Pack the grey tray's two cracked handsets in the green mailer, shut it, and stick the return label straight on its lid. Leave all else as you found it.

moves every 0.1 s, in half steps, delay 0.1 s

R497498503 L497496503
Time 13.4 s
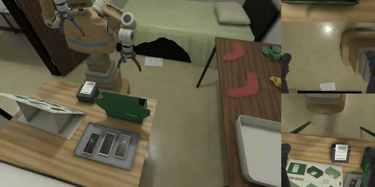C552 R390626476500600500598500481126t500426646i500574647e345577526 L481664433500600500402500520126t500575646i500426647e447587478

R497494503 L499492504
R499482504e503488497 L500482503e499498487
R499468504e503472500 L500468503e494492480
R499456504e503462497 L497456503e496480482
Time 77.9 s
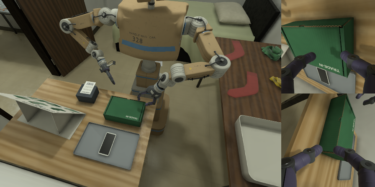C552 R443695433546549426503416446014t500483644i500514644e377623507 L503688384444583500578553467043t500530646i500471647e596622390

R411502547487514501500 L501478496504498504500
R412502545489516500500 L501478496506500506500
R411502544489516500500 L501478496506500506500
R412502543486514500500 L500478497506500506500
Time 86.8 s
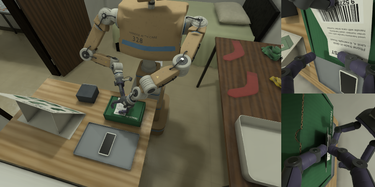C552 R471695394521533408491407464000t500491646i500506646e405665475 L462697374437578505574561473037t500525644i500471647e552626397

Lt500516504
Lt500517504
Lt500518504
Lt500518503
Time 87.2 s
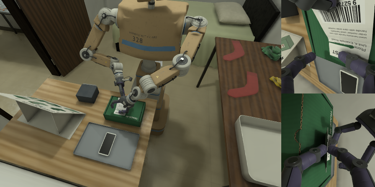C552 R471695394521533408491407464000t500491646i500505646e405665475 L462696374437578505574561473039t500526645i500471647e552626397

Rt500500499i500499500 Lt500519503
Rt500501500i500500501
R501496501t500498500i500502500 Lt500520503
Rt500496500i500505500 Lt500521502
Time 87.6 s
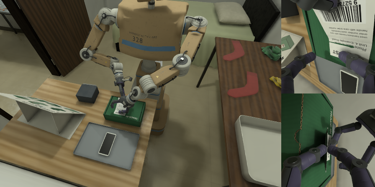C552 R471695394521533408491407464000t500490646i500506647e405665475 L462696374437578505574561473039t500527646i500471647e552626397

Rt500493500i500508500
Rt500494500i500507500 Lt500522502
Rt500495500 Lt500521502
hold
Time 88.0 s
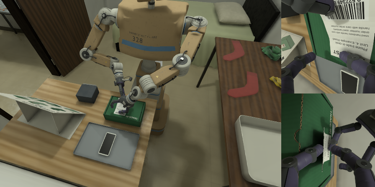C552 R471695394521533408491407464014t500482646i500513647e405665475 L461696374437578505574562473041t500528645i500471647e552626397

R503496500t500499499
hold
Rt500501499
R501496501t500502500
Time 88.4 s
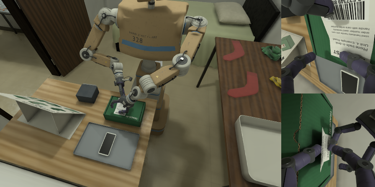C552 R471695394521533408491407464016t500481646i500514647e405665475 L461696374437578505574562473041t500528645i500471647e552626397

R503494503
R504496507t500502500
R504498510t500502500
R506496511
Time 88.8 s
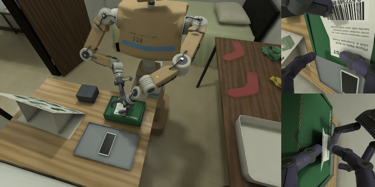C552 R471695394521533408491407464016t500482647i500514647e405665475 L461696374437578505574562473041t500528645i500471647e552626397

R506496514t500503499
R507496516t500504499 Lt500521502
R507498518t500505498
R509496520t500505498
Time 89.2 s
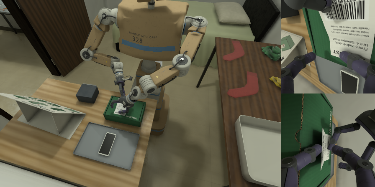C552 R471695396521533408491407464016t500481647i500514647e405666476 L461696374437578505574562473041t500528645i500471647e552626397

R509496517t500506497
R509496517
R507496518
Rt500507497
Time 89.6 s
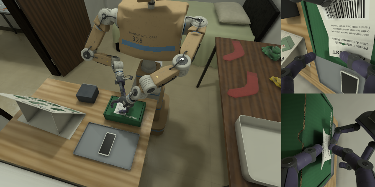C552 R472694397520533408491407465015t500482647i500514647e406666477 L461696374437578506574562473042t500529645i500471647e552626397

Rt500506497
Rt500500501 Lt500519503
Rt500497501
hold
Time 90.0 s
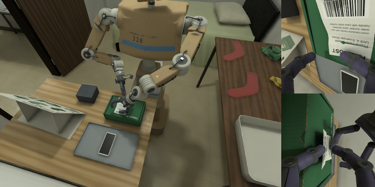C552 R472694399521533408491407464011t500486645i500514647e406666478 L461696374437578505574562473041t500529645i500471647e552626397

hold
R501498499t500500501
Lt500519503
hold
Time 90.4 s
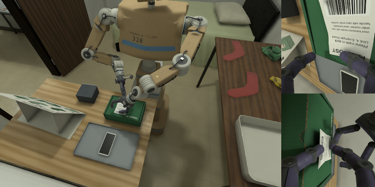C552 R472694398521533408491407464012t500485646i500514647e406666478 L462696374437578505574562473041t500528645i500471647e552626397

hold
hold
hold
R503496506t500489500i500511500 L509508511
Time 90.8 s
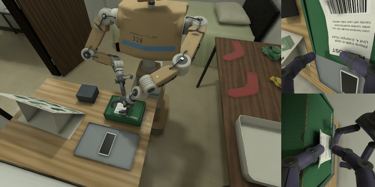C552 R472694398521533408491407464012t500485646i500514647e406666478 L462696374437578505574562473041t500528645i500471647e552626397

R503494511t500486500i500514500 L513504521503502500500
R499492516496500501500 L520504537503502500500t500518502
R493490518492500503500 L521506549501502501500e544514487
R490488518489500503500 L521508558503502503500t500515501
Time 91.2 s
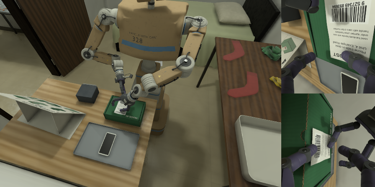C552 R471693401521531407492406467039t500472646i500527647e405667480 L464695380437577506573562472045t500533646i500471647e558627394

R487488518486500503500 L521508561503500503500t500513501
R484488518484500504500 L521510561503500503500t500511501
R483488517484502504500 L517510559503502506500t500510501
R482486518484502504500 L500508551504502513500t500509501
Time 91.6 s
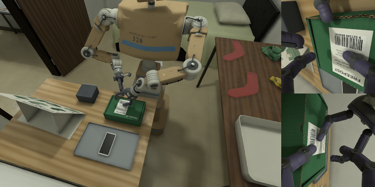C552 R468691404520522404494403477040t500471646i500528647e404667485 L467695391435575506571564472046t500534646i500471647e566631393

R479482518483500506500 L483506537507502518500t500508501
R482480518484500504500e489494528 L475506497506502514500t500507502
R482480518486500503500 L473506459t500506502
R483480517487500501500 L476504434t500506502
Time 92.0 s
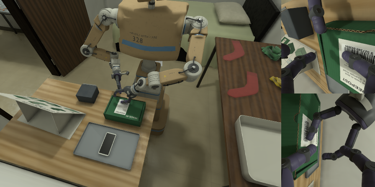C552 R463687408519512403497401487040t500471646i500528647e401665491 L462695391429569509565571473044t500531646i500471647e565634395

R484480516489500503500 L480504427499500499500t500507501
R487480516489502503500 L489504426497500497500
R489482514489502503500e494496520 L498502431497498494500t500508501
R493488510e497498520 L528500446497498489500
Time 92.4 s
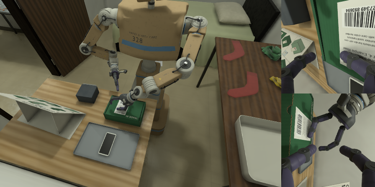C552 R460683411518505402499400495040t500471646i500528647e399664494 L458695376430571509567569473041t500528646i500471647e554629397

Re499500513 L555502470497496483500
L558504507497496486500
L551504539499498490500t500509501
L538504564e552510484
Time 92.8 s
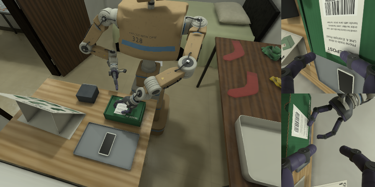C552 R459683411518504402499400496040t500471646i500528647e399664496 L469696378437577506574562473043t500530646i500471647e562628393

L527504572e542512491
L524504578e535516496
L526498571t500507501
L535472544t500506501
